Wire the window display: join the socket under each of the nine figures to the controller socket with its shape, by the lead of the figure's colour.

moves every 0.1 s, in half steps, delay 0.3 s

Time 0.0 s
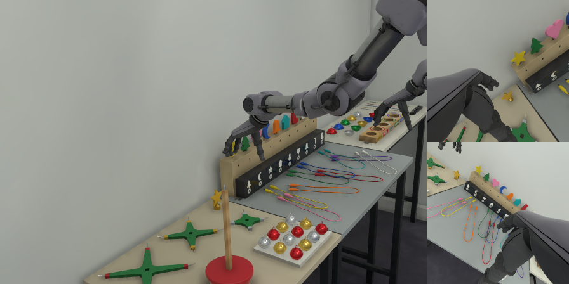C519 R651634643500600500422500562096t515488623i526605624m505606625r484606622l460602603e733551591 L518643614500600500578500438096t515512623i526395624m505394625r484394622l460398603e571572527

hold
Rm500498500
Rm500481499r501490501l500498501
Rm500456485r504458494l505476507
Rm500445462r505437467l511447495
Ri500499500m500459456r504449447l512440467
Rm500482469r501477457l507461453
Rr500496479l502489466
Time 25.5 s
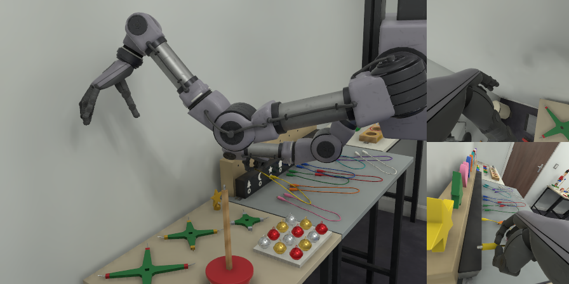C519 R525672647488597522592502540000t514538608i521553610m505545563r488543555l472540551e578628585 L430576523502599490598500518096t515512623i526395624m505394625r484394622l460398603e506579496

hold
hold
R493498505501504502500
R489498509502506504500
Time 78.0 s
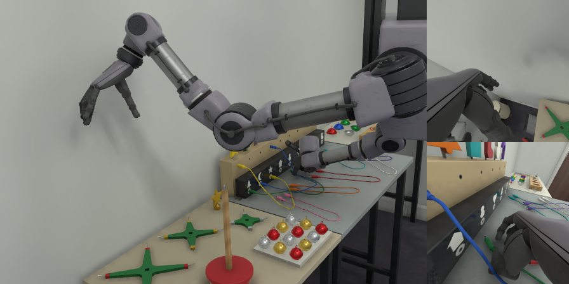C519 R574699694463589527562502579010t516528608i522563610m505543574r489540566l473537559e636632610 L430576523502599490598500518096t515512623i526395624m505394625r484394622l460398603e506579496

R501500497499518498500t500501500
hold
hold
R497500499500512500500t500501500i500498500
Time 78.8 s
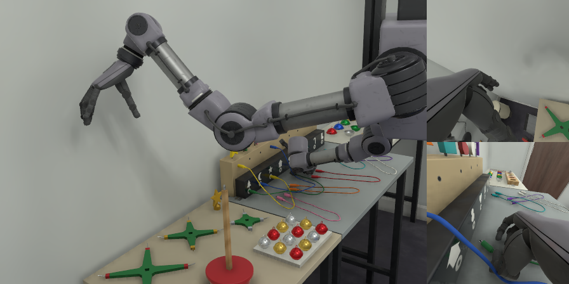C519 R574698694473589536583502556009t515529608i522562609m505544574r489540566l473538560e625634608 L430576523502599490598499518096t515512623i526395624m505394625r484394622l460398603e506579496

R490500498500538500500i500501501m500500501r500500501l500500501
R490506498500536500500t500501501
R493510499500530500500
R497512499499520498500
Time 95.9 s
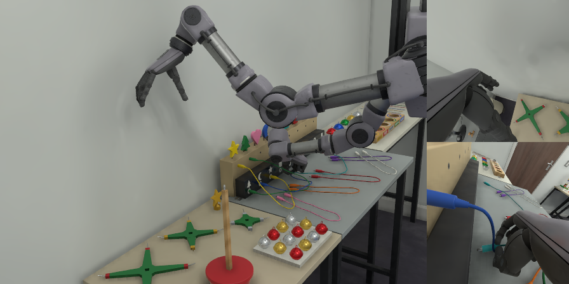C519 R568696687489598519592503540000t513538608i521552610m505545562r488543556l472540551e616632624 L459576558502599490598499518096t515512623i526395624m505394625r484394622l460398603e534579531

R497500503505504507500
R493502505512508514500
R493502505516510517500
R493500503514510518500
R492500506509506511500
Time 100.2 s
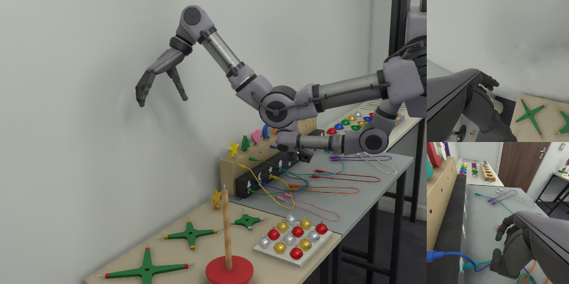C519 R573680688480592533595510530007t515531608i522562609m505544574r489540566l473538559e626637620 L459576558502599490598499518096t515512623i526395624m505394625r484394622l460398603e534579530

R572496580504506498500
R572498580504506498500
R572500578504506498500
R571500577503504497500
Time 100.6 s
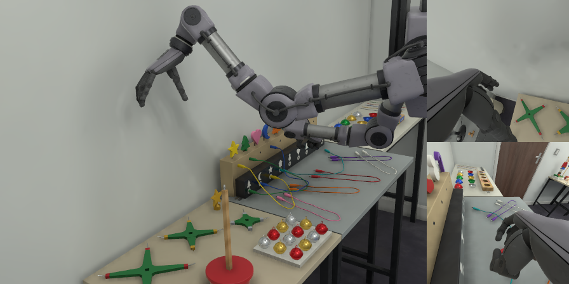C519 R586674702483592535596507526007t515531608i522562609m505544574r489540566l473538559e635637631 L459576558502599490598499518096t515512623i526395624m505394625r484394622l460398603e534579531

R571500577503504497500
R572500578504506498500
R572500580504506498500
R571510577504506498500
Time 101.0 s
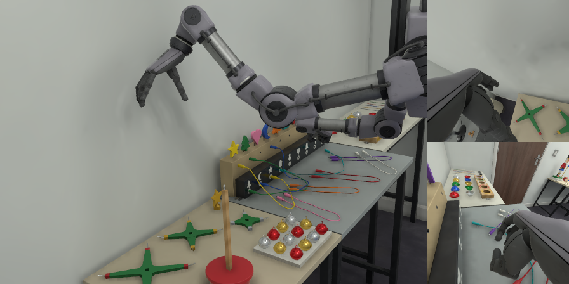C519 R601673719486591538597506523007t515531608i522562609m505544574r489540566l473538559e647633645 L459576558502599490598499518096t515512623i526395624m505394625r484394622l460398603e534579530

R567526572504506498500
R554548558504506498500
R535566537504506498500
R519572520
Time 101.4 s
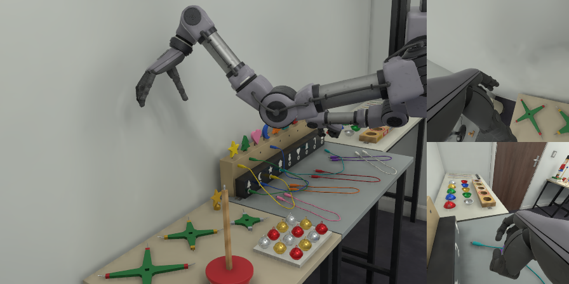C519 R616675735488591541598504519007t515531608i522562609m505544574r489540566l473538559e657627656 L459576558502599490598499518096t515512623i526395624m505394625r484394622l460398603e534579530

R508564510503504497500
R504550505503504497500
R501538502502504499500
R500524500
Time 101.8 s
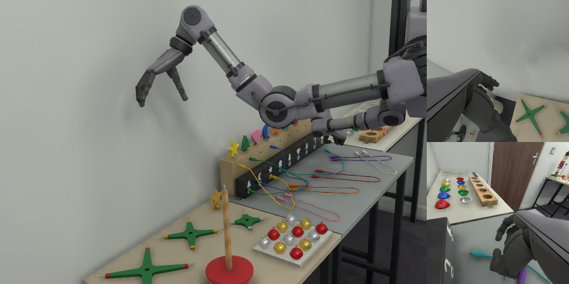C519 R623688743491590543599503516007t515531608i522562609m505544574r489540566l473538559e655626658 L459576558502599490598500518096t515512623i526395624m505394625r484394622l460398603e534579531

R500514500502502499500
hold
hold
R500500500
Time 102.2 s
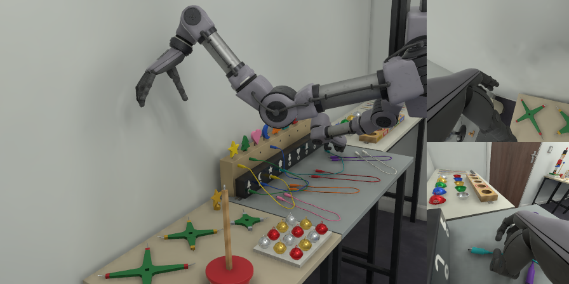C519 R624695744493590544599502513007t515531608i522562609m505544574r489540566l473538559e648627657 L459576558502599490598500518096t515512623i526395624m505394625r484394622l460398603e534579531

hold
hold
R497506508
R493514514500502500500
R489520520
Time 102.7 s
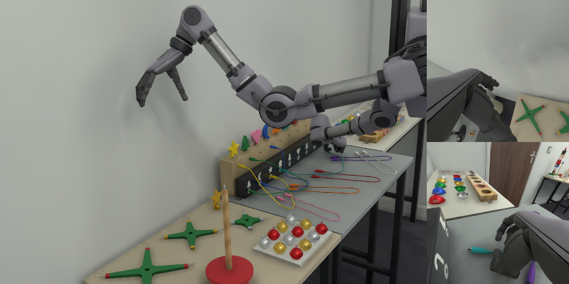C519 R624695743493589545599501513007t515531608i522562609m505544574r489540566l473538559e647627656 L459576558502599490598499518096t515512623i526395624m505394625r484394622l460398603e534579531

R489524520501504502500
R494522516
R495516509500502500500
R497510503
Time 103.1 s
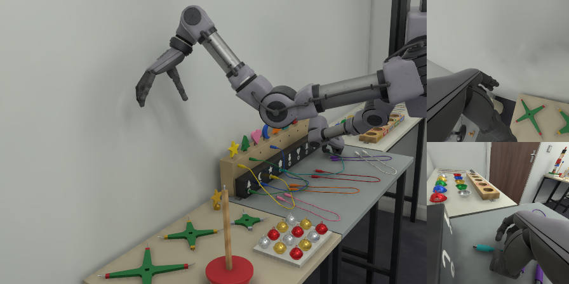C519 R622698747494589545599501512007t515531608i522562609m505544574r489540566l473538559e641626657 L459576558502599490598500518096t515512623i526395624m505394625r484394622l460398603e534579531

R499506503
hold
R502504499500502500500
Rt500498502
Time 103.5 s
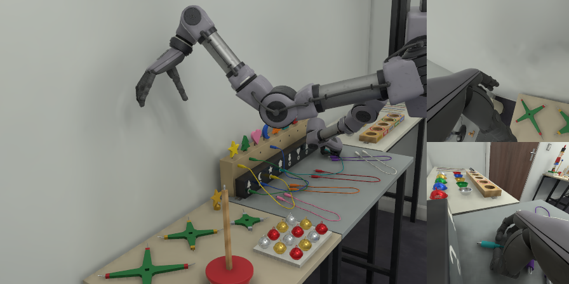C519 R621701748494589545599502510005t516533607i522562609m505544574r489540566l473538559e632622659 L459576558502599490598500518096t515512623i526395624m505394625r484394622l460398603e534579531

hold
R502504499500500500500t500497502
hold
Rt499497503
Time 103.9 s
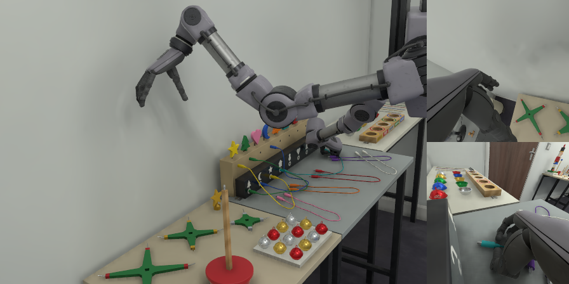C519 R621701749494589545600502510005t516533607i522562609m505544574r489540566l473538559e631622659 L459576558502599490598499518096t515512623i526395624m505394625r484394622l460398603e534579531

Rt499496503
hold
Rt499496503l500500501
hold
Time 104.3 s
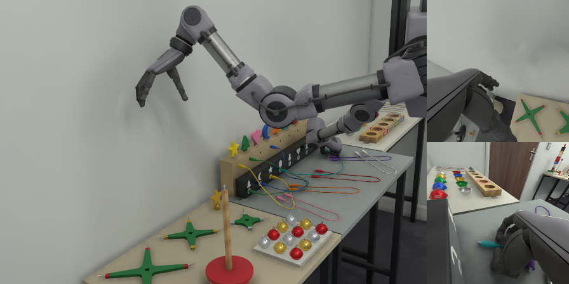C519 R621701749494589545599502510005t516533607i522562609m505544574r489540566l473538559e631622660 L459576558502599490598499518096t515512623i526395624m505394625r484394622l460398603e534579531

Rt500499502i500498500
R500506500t500503501i500495500
R499508503l500500499
R501508502t500503501i500495500
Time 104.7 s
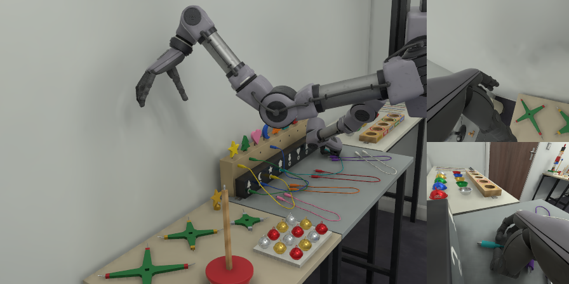C519 R621701749494589545599502510005t515532607i522562609m505544574r489540566l473538560e631622660 L459576558502599490598499518096t515512623i526395624m505394625r484394622l460398603e534579531

R504508498i500495500
Ri500495500
Rt500497502i500499500
Rt500500501i500497498m500500499r500500499
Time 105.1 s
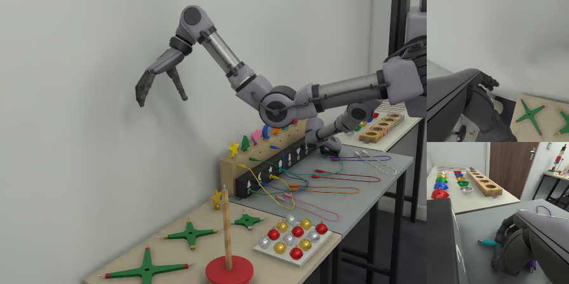C519 R620701750493589545599502510000t516537606i522556609m505544574r489540566l473538559e628620660 L458576558502599490598500518096t515512623i526395624m505394625r484394622l460398603e534579530

R505508496t500504500i499495497m500500497r500500497l500500498
Rt500505500i499494497
Rm500500497r500500497l500500497
Rm500500497r500500497
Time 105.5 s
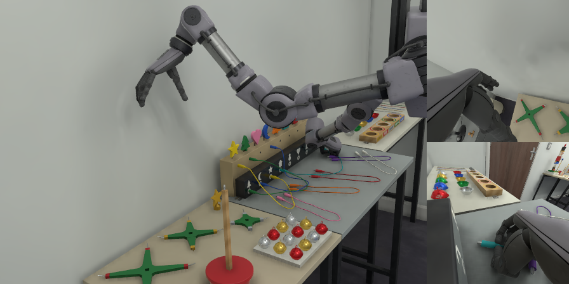C519 R621701750494589545599502510000t516536606i521554609m505544574r489540565l473538559e628620660 L459576558502599490598499518096t515512623i526395624m505394625r484394622l460398603e534579531

Rm500500497l500500498
Rm500500497r500500497l500500498
hold
Ri500494497m500500497r500501497l500501498
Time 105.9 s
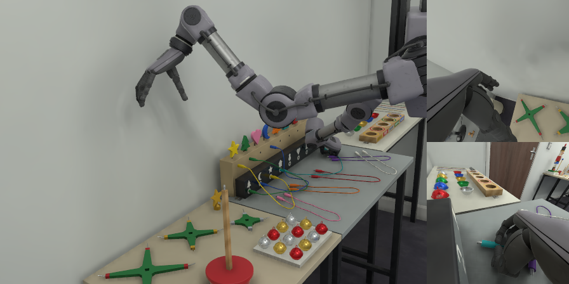C519 R620701750493589545599502510000t516537606i521553609m505544570r489541561l473538556e628620660 L459576558502599490598499518096t515512623i526395624m505394625r484394622l460398603e534579531

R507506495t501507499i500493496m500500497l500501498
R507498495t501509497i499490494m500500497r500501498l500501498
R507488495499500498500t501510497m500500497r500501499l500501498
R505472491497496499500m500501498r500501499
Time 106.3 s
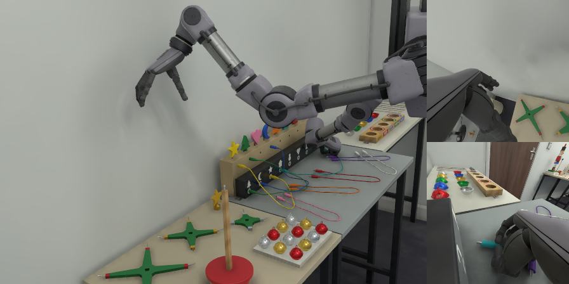C519 R620701750493589545599502510000t516537606i521552609m505544566r488541558l473538554e628620660 L459576558502599490598500518096t515512623i526395624m505394625r484394622l460398603e534579531

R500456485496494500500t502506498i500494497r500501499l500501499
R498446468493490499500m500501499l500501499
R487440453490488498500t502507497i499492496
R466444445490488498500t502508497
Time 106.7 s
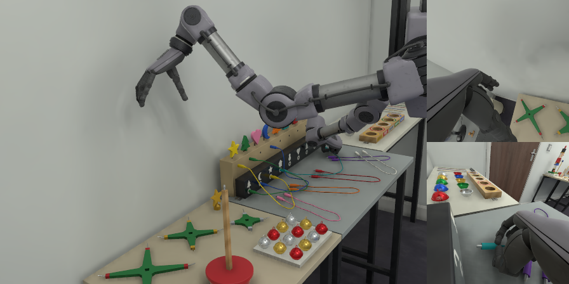C519 R621697748493590543599502511000t514538607i521551609m505544563r488542556l472539552e634623659 L459576558502599490598499518096t515512623i526395624m505394625r484394622l460398603e534579531

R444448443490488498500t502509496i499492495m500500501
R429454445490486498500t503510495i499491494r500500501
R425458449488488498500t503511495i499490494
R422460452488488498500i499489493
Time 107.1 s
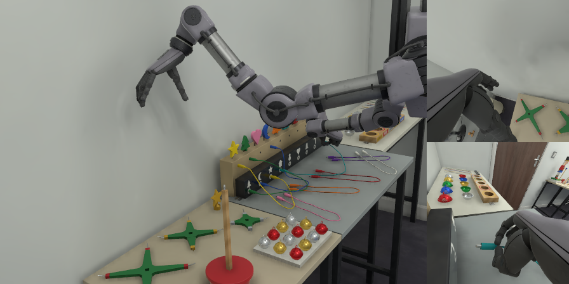C519 R617686738491592538598501519000t514538608i521551609m505545562r488543556l472540551e650627657 L459576558503599490598499518096t515512623i526395624m505394625r484394622l460398603e534579531

R423462456490488498500
R425466460490488498500t503510496i499491494m500500499r500500499
R431472470490488498500t503506497i499494496
R441482488490488498500t503506498i500495497
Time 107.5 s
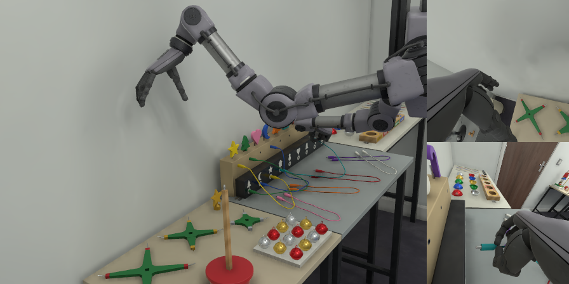C519 R601677728490595530596502528000t513538608i521550609m505545563r488543557l472540551e644629653 L459576558502599490598499518096t515512623i526395624m505394625r484394622l460398603e534579531

R451492503491488499500
R468498511493492499500
R479502513496494500500
R489502511
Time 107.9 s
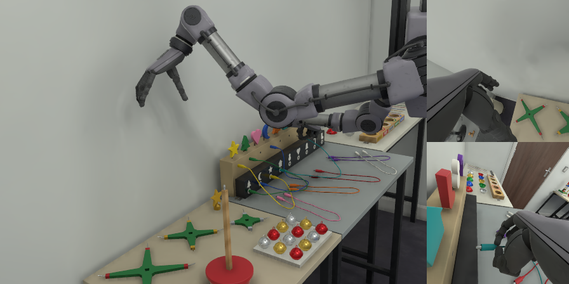C519 R588672722489597522593502536000t513538608i521551610m505545563r488543556l472540551e633629649 L459576558502599490598500518096t515512623i526395624m505394625r484394622l460398603e534579531

R496502506500498500500
R499500503500498500500
hold
hold
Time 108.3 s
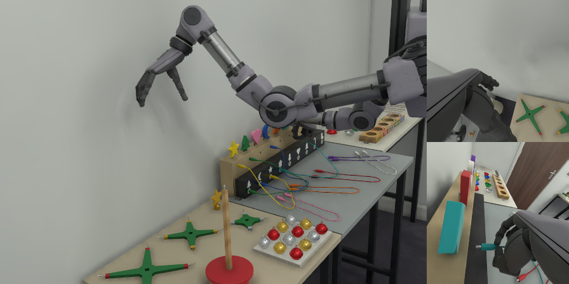C519 R584672724489598519592503539000t513538609i521551610m505545563r488543556l472540551e627626651 L459576558502599490598500518096t515512623i526395624m505394625r484394622l460398603e534579531

R497502503499504498500
R492504508499506498500
R489502509
R490502508
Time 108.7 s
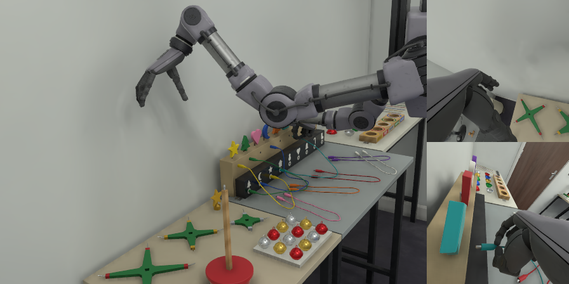C519 R584673725489598519592503540000t513538609i521551610m505545562r488543556l472540551e627626651 L459576558502599490598499518096t515512623i526395624m505394625r484394622l460398603e534579531

R492502508
R492500508
R493494505
R495490504
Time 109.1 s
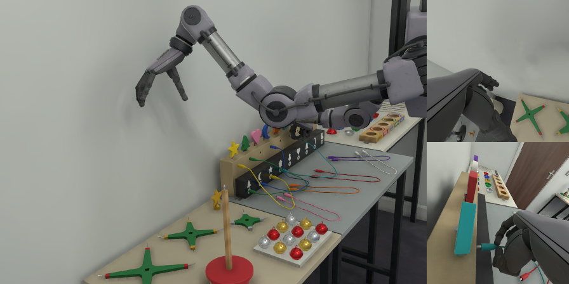C519 R582673726490598519593502537000t513538609i521551610m505545562r488543556l472540551e623624651 L459576558502599490598500518096t515512623i526395624m505394625r484394622l460398603e534579531

R487490510t503507496i499492495
R478490514t503508496i499491495
R474492515t503510495i499490494
R472492516t504511495i499489493
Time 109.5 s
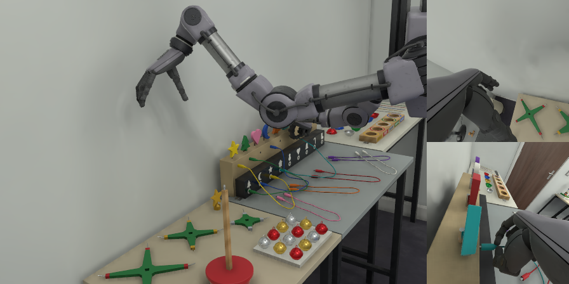C519 R581672727490598519593502537000t513538609i521551610m505545562r488543556l472540551e621623652 L459576558502599490598499518096t515512623i526395624m505394625r484394622l460398603e534579531

R474492515t505512494i499488492
R474492515i499486491
hold
R481492512i499485490
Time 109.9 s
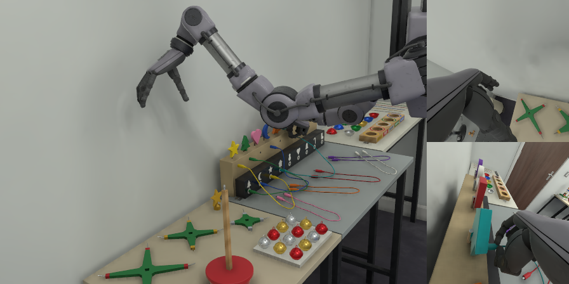C519 R579672729491598518593501537000t511540608i521552611m505545562r488543556l472540551e617620653 L459577557503599490598499518096t515512623i526395624m505394625r484394622l460398603e534579531

R493494505
R507498497
R507500497
R506500498
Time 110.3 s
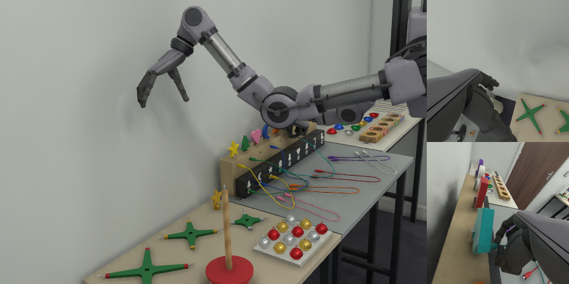C519 R579672729491598518593502537000t511541608i521553611m505545562r488543556l472540551e616620653 L459577557503599490598499518096t515512623i526395624m505394625r484394622l460398603e534579531

hold
hold
R505500496
R508500494t504507496i499492493m500499503r500499502l500499502
R516498487t503499499i500502497m500498507r500499505l500499504
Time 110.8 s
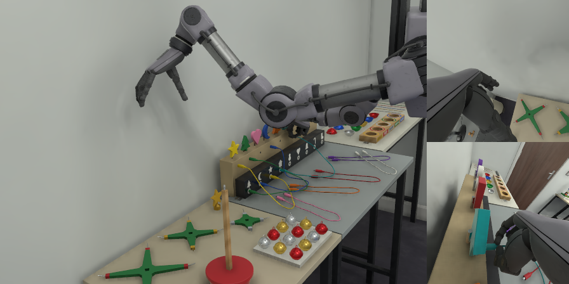C519 R579672729490598519593502537000t512540608i521552611m505545562r488543556l472540551e619622653 L459576558502599490598499518096t515512623i526395624m505394625r484394622l460398603e534579530

R525496481t503493499i501510499m500499507r500496507l501497506
R541490474t502493500i501511500m500500506r500498507l500498507
R552482474m500500506r500499506
R569484484500502500500
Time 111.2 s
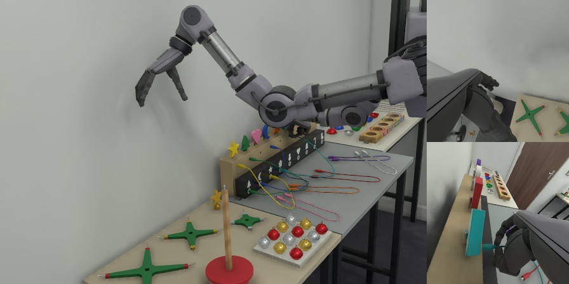C519 R581671727490598519593502537000t514538608i521552609m505543567r488542559l473539554e621623652 L458576558502599490598500518096t515512623i526395624m505394625r484394622l460398603e534579531

R586492494
R601500503502504499500
R605504508503504501500i500499500
R605506508503506501500
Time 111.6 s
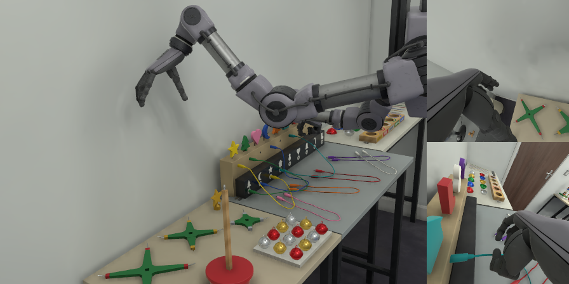C519 R593669723490598519593502537007t516531609i522562610m505543574r489540566l473537559e634628652 L459576558502599490598499518096t515512623i526395624m505394625r484394622l460398603e534579531

R606506510505508502500
R603506509507508501500
R605506508507508501500
R605506508507510501500
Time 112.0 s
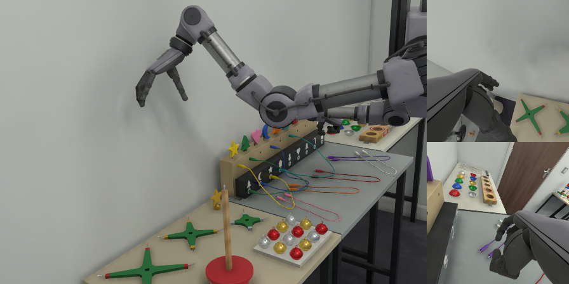C519 R614669725490597522594502534007t516531609i522561610m505543574r489540566l473537560e659626657 L459576558503599490598499518096t515512623i526395624m505394625r484394622l460398603e534579530

R603512509507510501500
R594532508506510500500
R580552506505510502500
R555568503505510502500
